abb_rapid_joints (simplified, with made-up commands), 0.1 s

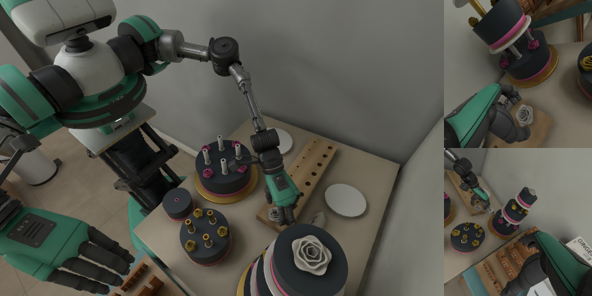R joints 57 60 -19 108 74 -89 6, 519 -294 314, 1 0 -100, 91 41 1, 96, tips 15 -12 123, 21 106 124, 4 106 125, -13 107 122, -28 104 102. L joints 94 23 -108 63 84 -35 18, 672 72 67, 0 0 -100, -88 48 0, 58, tips 15 -10 125, 24 -83 125, 6 -83 125, -10 -40 65, -21 -39 59. Torso joints 223. Base. Camera 796 -237 678, -49 50 -71, 78 62 -11
T_ROB_R: MoveAbsJ [57.2,59.9,-19.4,108.4,74.0,-89.5,6.2], v10, fine, tool0;
T_ROB_R: g_MoveTo 96.0;
T_ROB_R: Set_thumb [15.0,-12.0,123.1];
T_ROB_R: Set_index [21.1,105.6,124.2];
T_ROB_R: Set_middle [4.0,106.3,125.3];
T_ROB_R: Set_ring [-12.5,106.7,121.6];
T_ROB_R: Set_little [-28.1,104.4,102.2];
T_ROB_L: MoveAbsJ [94.0,23.4,-107.7,63.3,83.5,-34.8,18.2], v10, fine, tool0;
T_ROB_L: g_MoveTo 58.1;
T_ROB_L: Set_thumb [15.0,-9.7,124.6];
T_ROB_L: Set_index [24.1,-82.7,125.2];
T_ROB_L: Set_middle [6.3,-82.8,125.2];
T_ROB_L: Set_ring [-9.6,-40.1,65.5];
T_ROB_L: Set_little [-21.4,-39.2,59.5];
Set_torso [223.0];
Set_base [0.0,0.0,0.0];

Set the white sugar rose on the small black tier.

T_ROB_R: MoveAbsJ [57.2,59.9,-19.4,108.4,74.1,-89.5,6.2], v10, fine, tool0;
T_ROB_R: Set_thumb [14.9,-12.0,123.1];
T_ROB_L: MoveAbsJ [91.9,22.8,-107.6,61.8,82.7,-32.9,18.0], v150, fine, tool0;
T_ROB_L: g_MoveTo 50.5;
T_ROB_L: Set_thumb [15.0,-13.7,124.6];
T_ROB_L: Set_index [24.1,-77.7,125.2];
T_ROB_L: Set_middle [6.3,-77.8,125.2];
T_ROB_L: Set_ring [-9.6,-40.1,65.6];
T_ROB_L: Set_little [-21.0,-39.2,59.0];
Set_base [0.1,-0.1,0.0];
